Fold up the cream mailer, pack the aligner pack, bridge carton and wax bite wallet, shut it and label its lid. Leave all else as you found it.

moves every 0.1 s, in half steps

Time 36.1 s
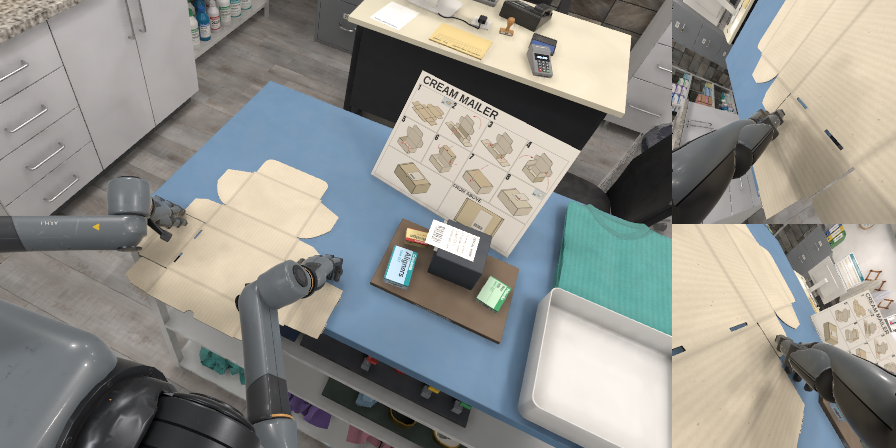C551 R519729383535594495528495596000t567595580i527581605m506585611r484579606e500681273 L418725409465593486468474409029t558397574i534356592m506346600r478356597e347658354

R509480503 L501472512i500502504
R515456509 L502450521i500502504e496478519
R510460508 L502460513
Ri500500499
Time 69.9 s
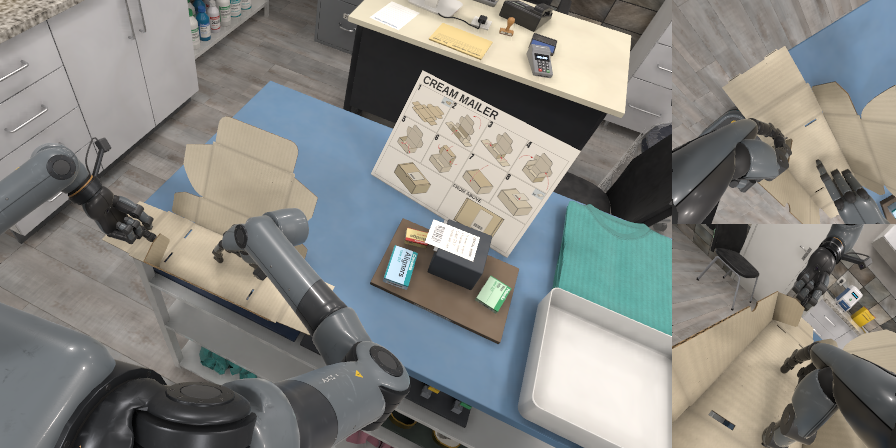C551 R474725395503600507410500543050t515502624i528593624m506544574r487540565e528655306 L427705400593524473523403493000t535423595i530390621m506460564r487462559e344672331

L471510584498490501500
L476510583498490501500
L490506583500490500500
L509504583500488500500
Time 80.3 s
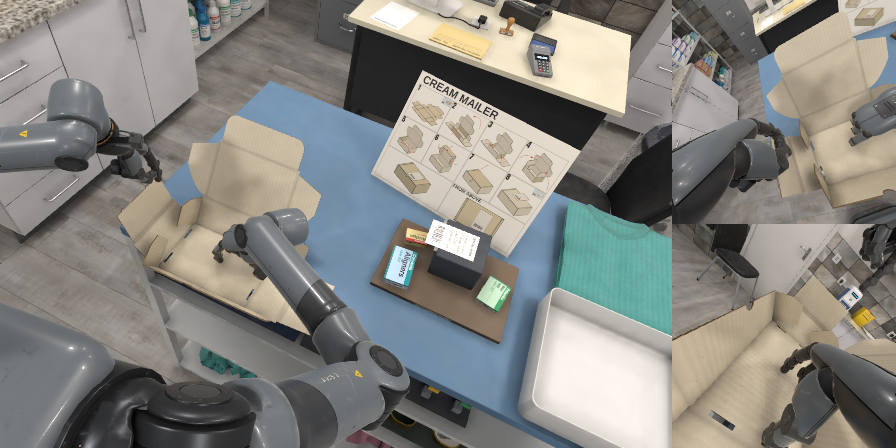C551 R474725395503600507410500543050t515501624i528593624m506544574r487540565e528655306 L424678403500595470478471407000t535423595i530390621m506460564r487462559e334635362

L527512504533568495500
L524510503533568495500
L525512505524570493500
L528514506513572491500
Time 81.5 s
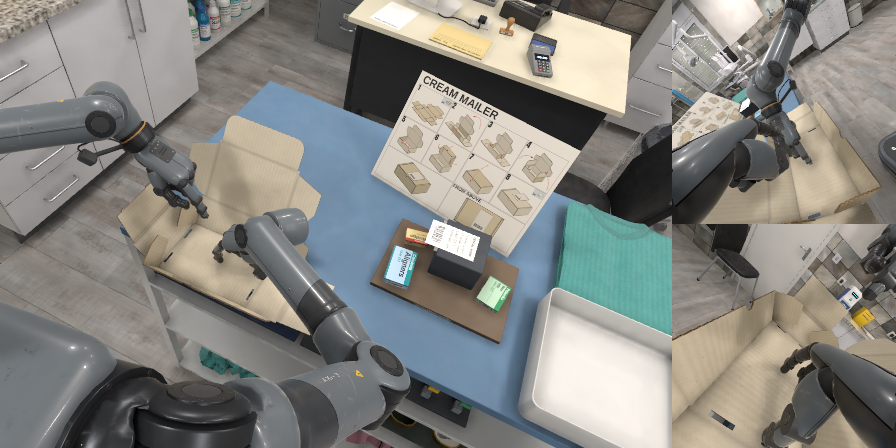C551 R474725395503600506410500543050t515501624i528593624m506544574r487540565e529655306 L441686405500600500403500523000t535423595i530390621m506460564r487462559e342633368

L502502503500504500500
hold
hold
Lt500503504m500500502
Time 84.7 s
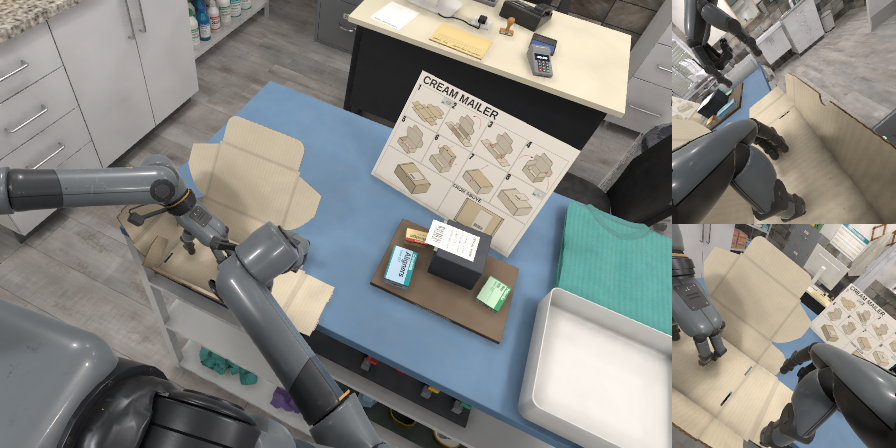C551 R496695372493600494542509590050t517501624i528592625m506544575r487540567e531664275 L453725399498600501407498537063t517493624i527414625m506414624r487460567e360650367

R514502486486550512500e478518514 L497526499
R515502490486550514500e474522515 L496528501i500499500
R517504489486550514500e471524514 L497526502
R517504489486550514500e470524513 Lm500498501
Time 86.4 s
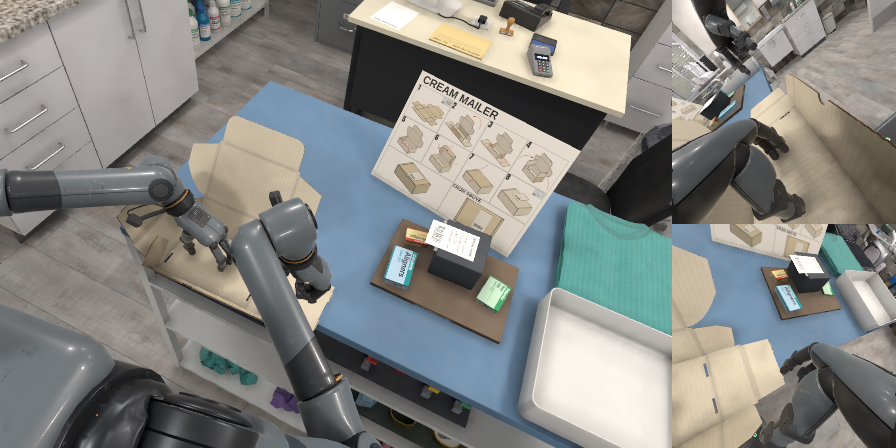C551 R502695364459591494590542514050t517501624i528592625m506544575r487540567e524669281 L453725399500600501407500537063t517493624i527414625m506414624r487460567e360650367

Lm500493502
Li500495500
hold
Lt500502500
Rt505502501i500503499m500500501 Lm500492502
Rt532520500i502516495m500500515r500499506 Lm500492501
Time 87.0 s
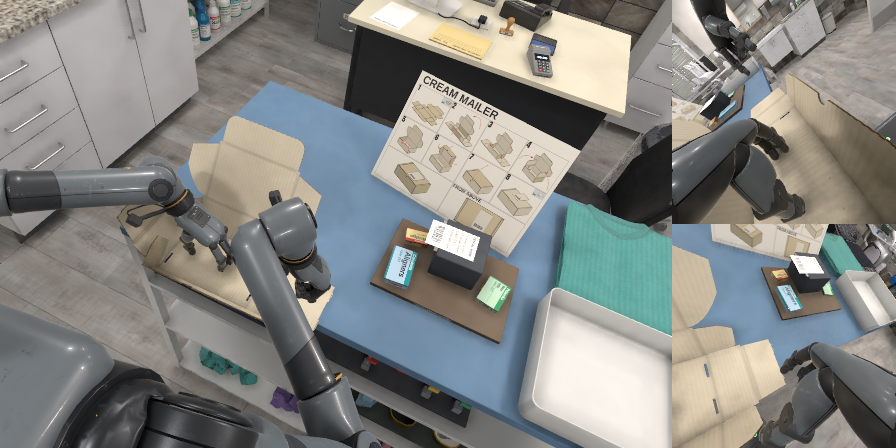C551 R502695364459591494590542514050t521502624i528594625m506543576r487540567e524669281 L453725399500600501407500537063t517493624i527414625m506414624r487460567e360650367

Rt553547487i503531488m500529544r500507531 Li500495499
Rt550569468i504538481m500581542r497547551
Rt517577455i503529482m500600512r492597526
Rt487560462i502516487m500575485r492589501 Lt500502500m500491502
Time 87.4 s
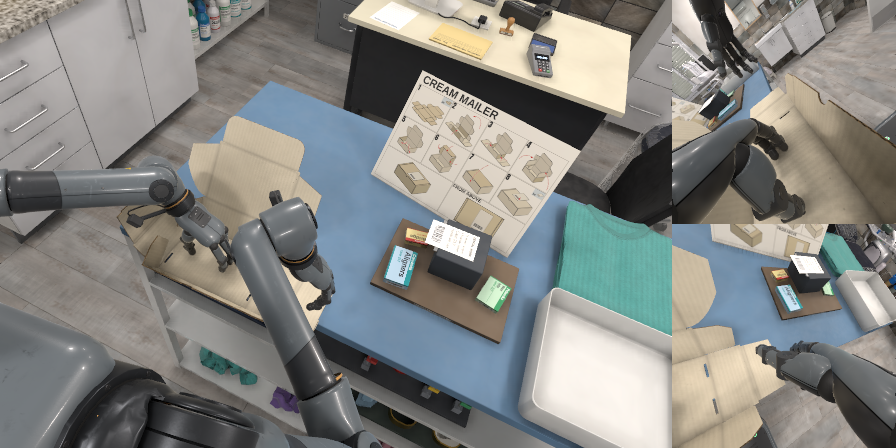C551 R502695364459591494590542514035t578581587i532635605m506631618r482610618e524669281 L453725399499600501407499537064t517493624i527411624m506414624r487460567e360650367

R502502506t479533479i501507493 Lt500502500
Rt489509496i500502498m500507495r499511493 Li500498500
Rt495498505i499494506m500476515r501493505
Rt494489513i498484513m500421513r505452517 Li500499501m500490503
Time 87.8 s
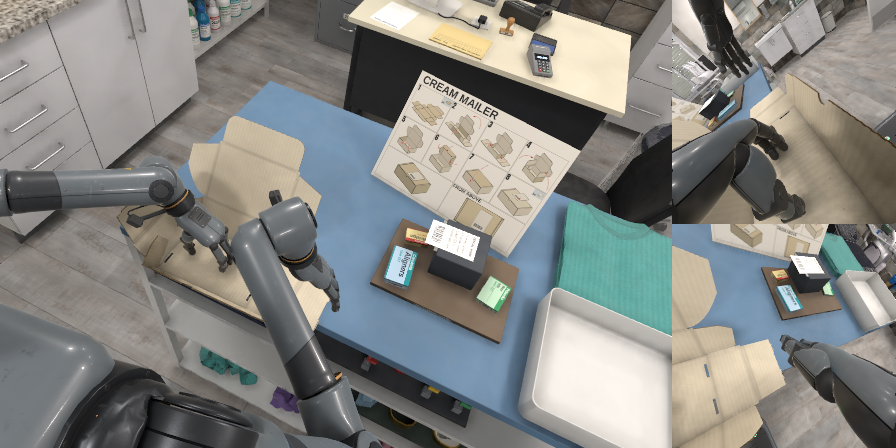C551 R502695364459591494590542514023t561600577i533637603m506642612r479635606e524669281 L453725399499600501407499537064t517493624i527411624m506414624r487460567e360650367

Rt486484516i498479515m500398473r508410493
Rt477481513i498479513m500425445r507415454 Li500500501
Rt482488508m500471451r503453441 Lm500489502
Rt490493502i499493503r500490461
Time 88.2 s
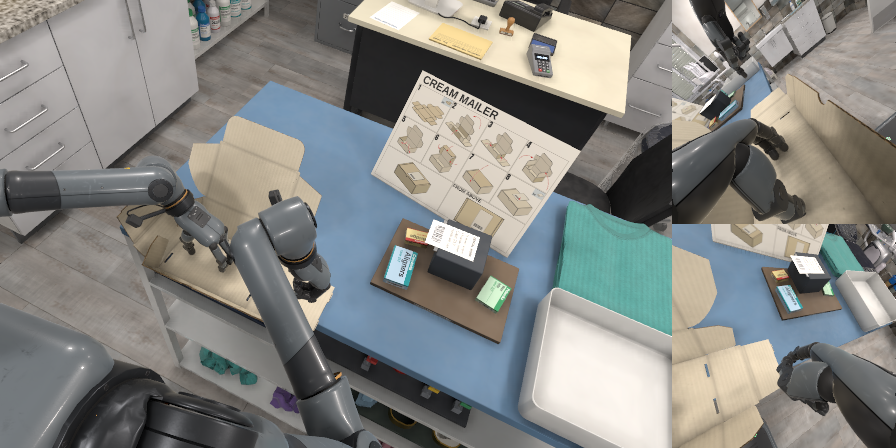C551 R501695364459591494590542514000t539581594i530613620m506540574r487537573e524669281 L453725399500600501407500537065t517494624i527411625m506414624r487460567e360650367

Rt497496501m500500493 Li500501500
Rt498497500i500499500m500501495 Lm500488502
R497504499501510509500m500501496r500500499e501502490 Lt500497500i500499500m500497501
R485504491504524521500e503502472 Lt500492500i500502500m500502500r500500498
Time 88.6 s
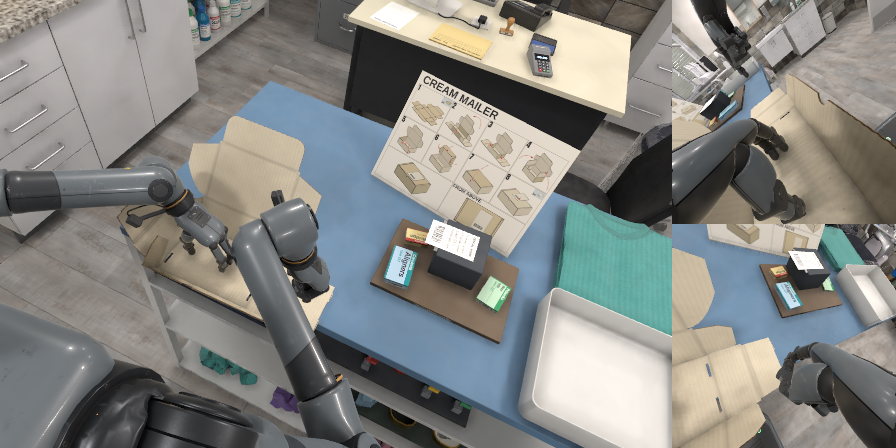C551 R500695364454589497588546510000t535577594i530610620m506540565r487537560e524669281 L453725399500600501407500537065t517494624i527411625m506414624r487460567e360650367

R476504482505534530500e506500458 Lt501490500i500503500m500503500r500500497
R475506480506536534500e501502451 Lt500491500
R475506480506536534500e484512446 Lt501493500m500501500r500500497
R475504480508536533500e464522442 Lt500496500r500500497
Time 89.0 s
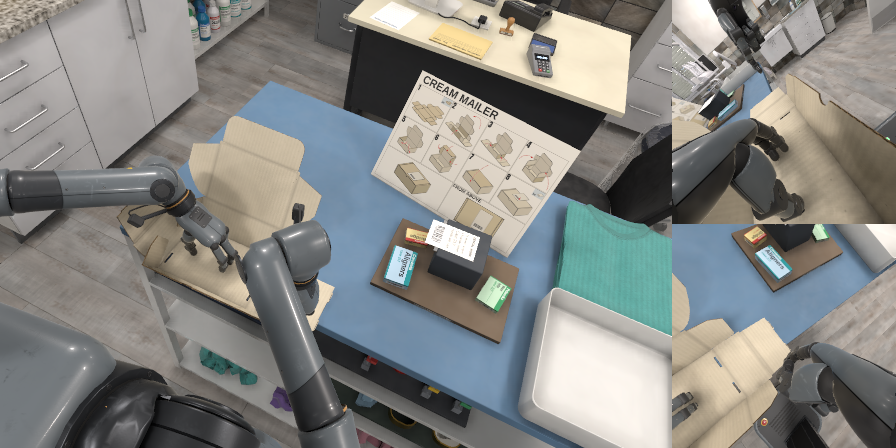C551 R494696359437576515576564493000t535577594i530610620m506540565r487537560e523670270 L453725399499600501407499537061t516492624i527413625m506416624r487460563e361650367

R477506479508536533500e455526439 Lt500498500m500499500r500500497
R478508478506536534500e448524436 Lt500499500i500501500r500499499
R481510479506536534500e443518432
R482514481506536534500 Lt501500500m500498501r500500502
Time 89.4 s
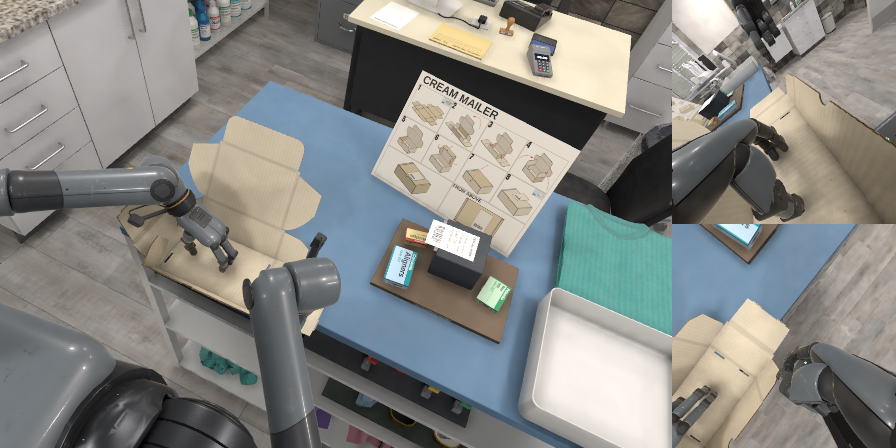C551 R488696354427554541550584477000t535577594i530610620m506540565r487537560e512675256 L453725399499600500407499537061t516492623i527413624m506416624r487459561e361650367

R483522482508538531500
R487530487514540524500 Lr500501502
R490538492517540522500 Lr500500502
R489544495519540521500 Lt500501501i500500501
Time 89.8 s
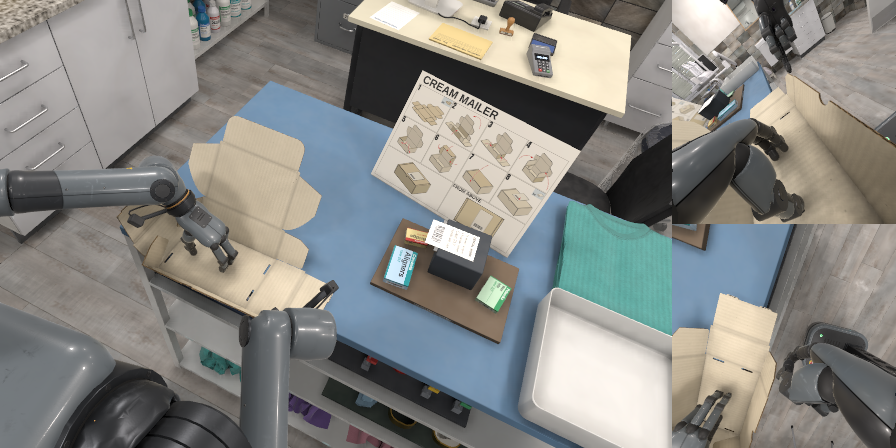C551 R485702352434534567525594476000t535577594i530610620m506540565r487537560e496675240 L453725399499600501407499537061t517492623i527413624m506416624r487459564e361650367

R493538497514532514500
R498520501506516506500 Lt500501500r500500501
hold
hold
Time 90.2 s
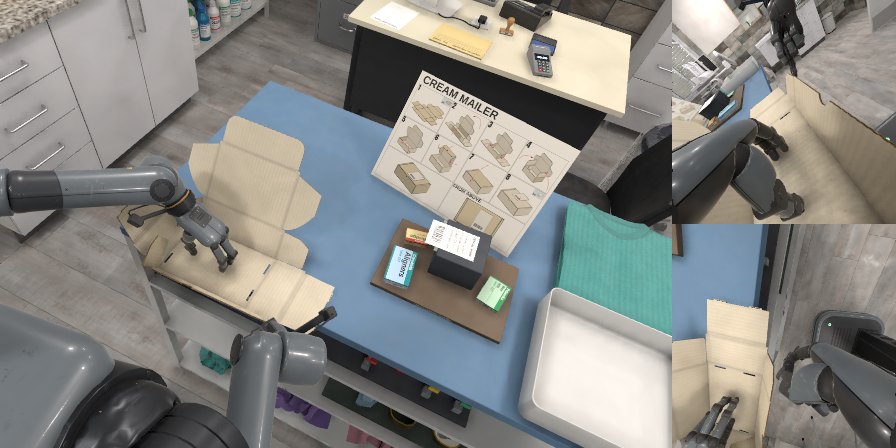C551 R484706351440528575518596479000t535577594i530610620m506540565r487537560e487674233 L453725399499600500407499537061t516491624i527413625m506416624r487459565e361650367

hold
R489518517501508502500
R477532527502514503500 Lr500500501
R472536530502516503500
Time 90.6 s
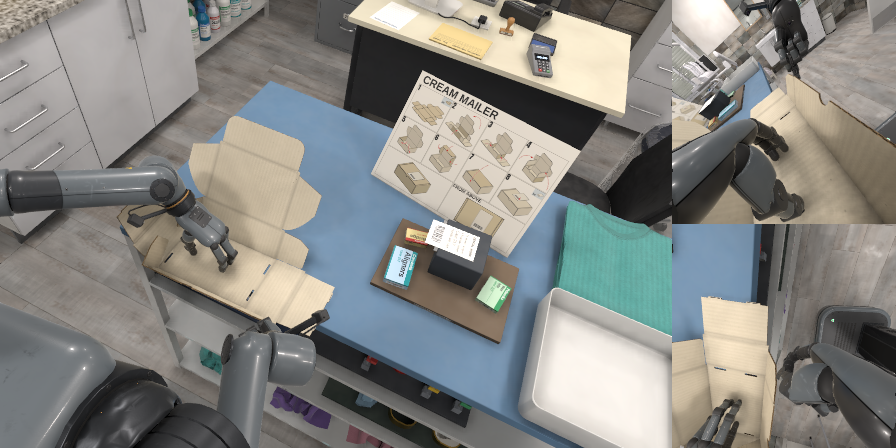C551 R481710354445526579515597479000t535577594i530610620m506540565r487537560e483675234 L453725399500600500407500537061t516492623i527413625m506416624r487459565e361650367

R475530531502514503500e484504508
R502508535e515510519
R530486538500498500500
R533482538500482500500
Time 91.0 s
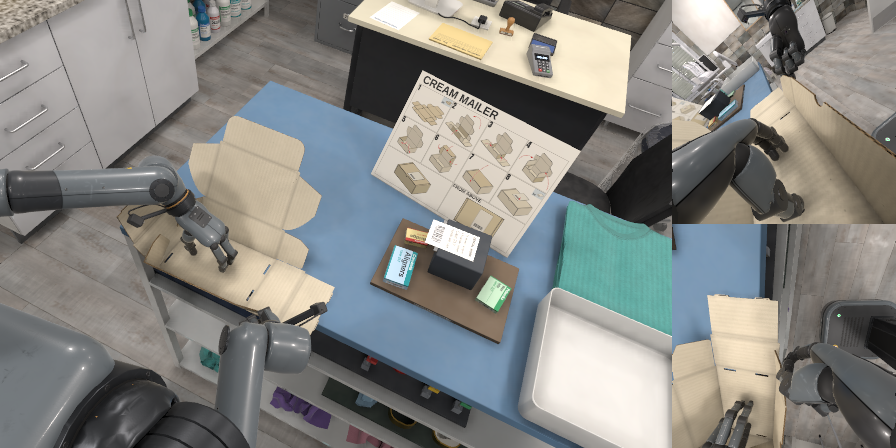C551 R482710361446524581514597480000t535577594i530610620m506540565r487537560e484677239 L453725399500600500407500537061t516491623i527413625m506415624r487459566e361650367

R521484536500470500500
R513484534500464500500
R506484534500464500500
R497486535500464500500
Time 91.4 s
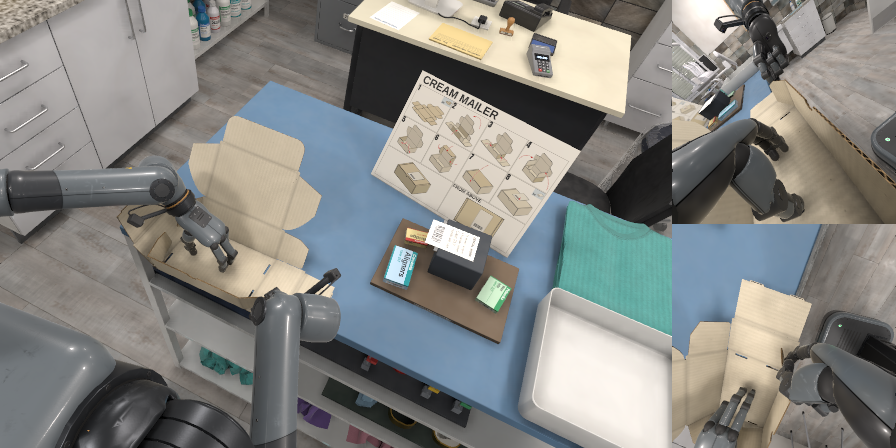C551 R484707367429524566518597484000t535577594i530611620m506540565r487537560e498679250 L453725399500600500407500537061t516492623i527413625m506416624r487459566e360650367

R493488536500464500500e565494558
R487490535500464500500i500498501e562490557
R482492531500464500500
R478494529500464500500i500497501
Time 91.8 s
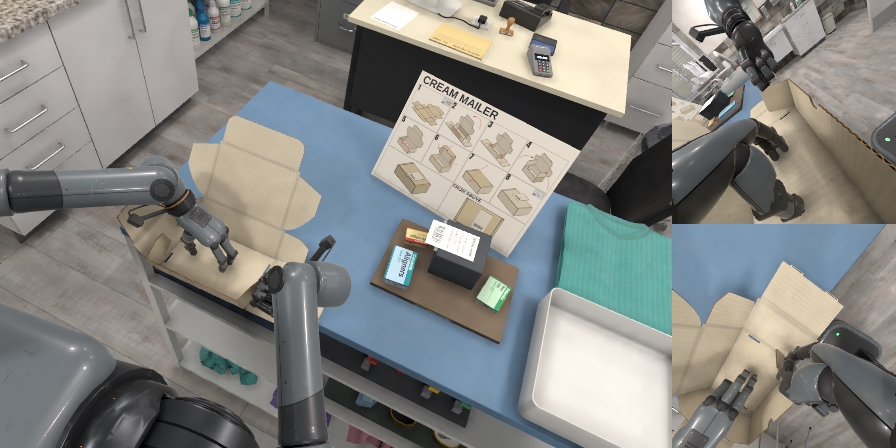C551 R480704373413524542522597490000t535577594i530612620m506540565r487537560e509678264 L453725399500600500407500537061t516492623i527413625m506416624r487459566e360650367

R475496524500466500500
R476500518501466497500i500497501
R478504514499464496500
R477504513499464496500i500498501
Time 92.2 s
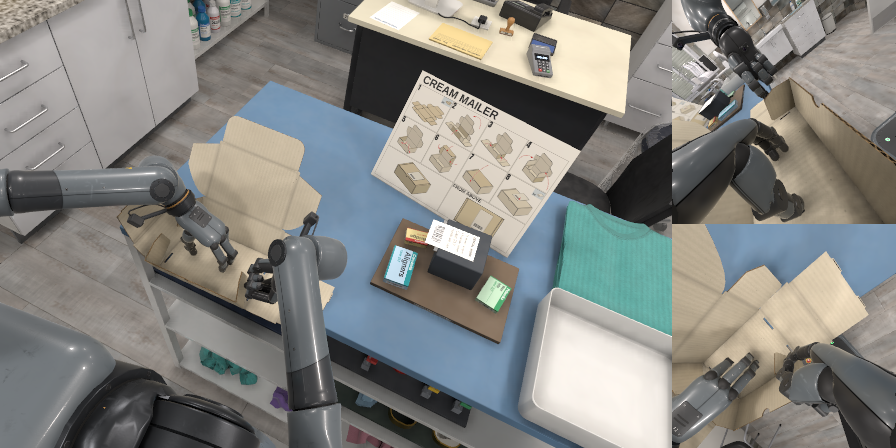C551 R475703375405527517526596496000t535577594i529610620m506540565r487537560e514676276 L453725399500600500407500537061t516492623i527413625m506416624r487459566e361650367

R475506509499466496500i500498501
R472510502499466496500
R469512497499464496500
R468514495499464496500
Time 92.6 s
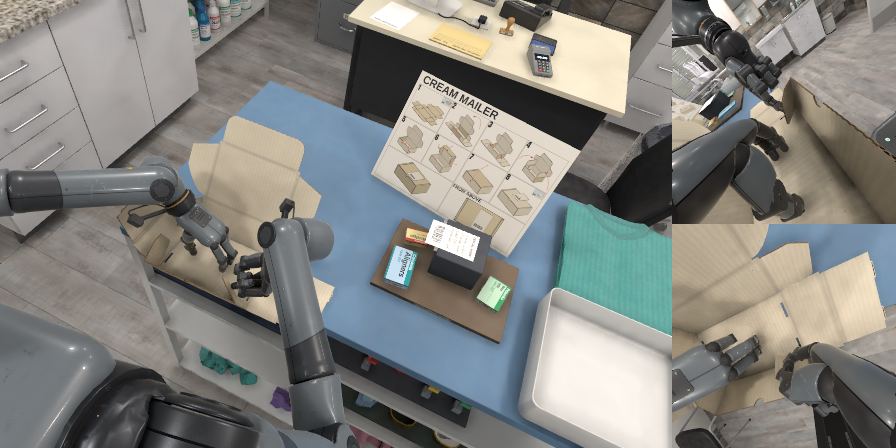C551 R468705374405530492530595504000t535577594i529608621m506540565r487537560e516674285 L453725399500600500407500537061t516492623i527413625m506416624r487459566e361650367

R470514494499468496500i500500501
R482510498499480498500i500501500
hold
Ri500498500
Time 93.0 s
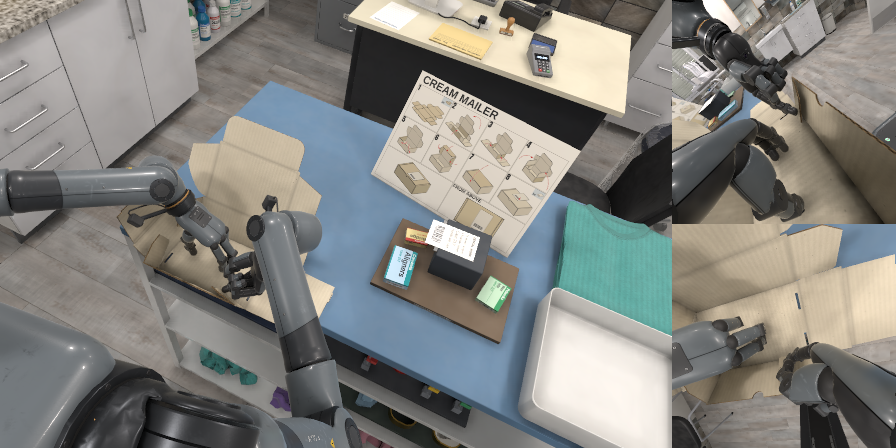C551 R465707372407531480531595507000t535577594i529609621m506540565r487537560e516673290 L453725399500600500407500537061t516492623i527413625m506416624r487459566e361650367

Ri500500499
hold
R503502505500502500500i500502500
R514498507499514503500i500501500
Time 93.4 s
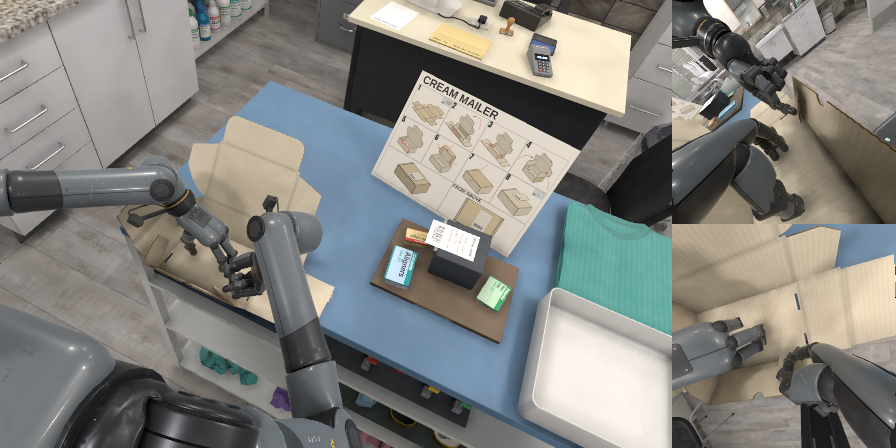C551 R465706372407531482530595507000t535577594i530610621m506540565r487537560e516673290 L453725399500600500407500537061t516492623i527413625m506416624r487459566e361650367

R527494511498526504500i500501500
R532492512498530504500
R530492513501532504500
R527494508501532504500
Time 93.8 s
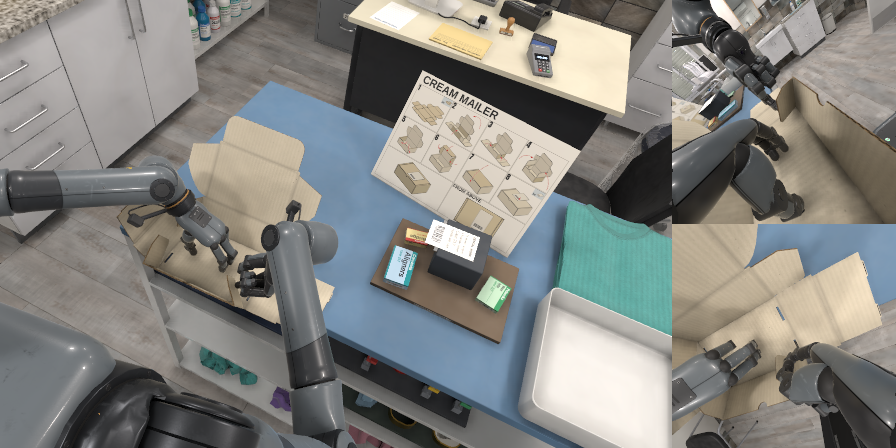C551 R471704375404528504528596500000t535577594i530611621m506540565r487537560e516674283 L453725399500600500407500537061t516492623i527413625m506416624r487459566e361650367

R527498504499532506500
R524500501499532506500
R523500499501532504500i500499500
R524502496501532504500
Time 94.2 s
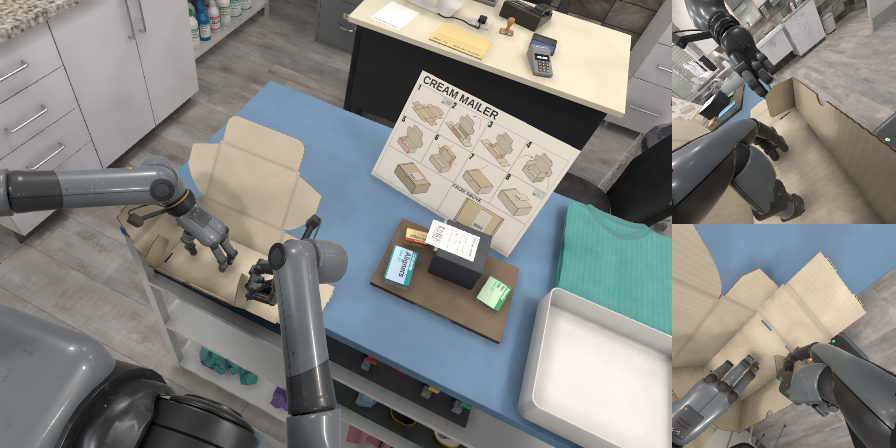C551 R477703375407525527525597494000t535577594i530610621m506540565r487537560e514676274 L453725399500600500407500537061t516492623i527413625m506416624r487459566e361650367

R524504493499532503500
R524506489498532501500
R524506486498530501500
R516504492500518500500
